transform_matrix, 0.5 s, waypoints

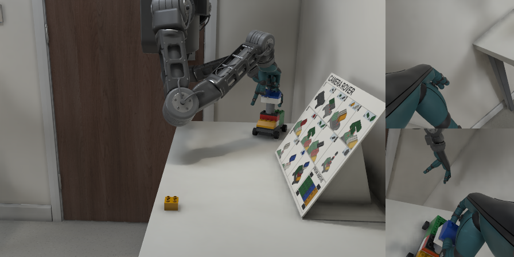R 362 -92 147, 5 0 -100, 37 93 2, 17, tips 17 23 107, 18 65 109, 6 45 63, -10 43 56. L 361 232 41, 1 0 -100, -100 0 -1, 96, tips 15 12 123, 21 -106 124, 4 -106 125, -13 -107 122. Base. Camera 359 -1556 449, -17 94 -29, 98 18 1
right matrix: -0.929 0.366 0.049 0.362 0.367 0.930 0.000 -0.092 -0.046 0.018 -0.999 0.147; gripper: 0.017; thumb: 0.017 0.023 0.107; index: 0.018 0.065 0.109; middle: 0.006 0.045 0.063; ring: -0.010 0.043 0.056
left matrix: 0.003 -1.000 0.006 0.361 -1.000 -0.003 0.003 0.232 -0.003 -0.006 -1.000 0.041; gripper: 0.096; thumb: 0.015 0.012 0.123; index: 0.021 -0.106 0.124; middle: 0.004 -0.106 0.125; ring: -0.013 -0.107 0.122
base: 0.000 0.000 0.000

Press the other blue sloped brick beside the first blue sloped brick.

right matrix: -0.929 0.366 0.048 0.361 0.367 0.930 -0.001 -0.092 -0.045 0.017 -0.999 0.145; gripper: 0.015; index: 0.018 0.064 0.108; middle: 0.006 0.044 0.063
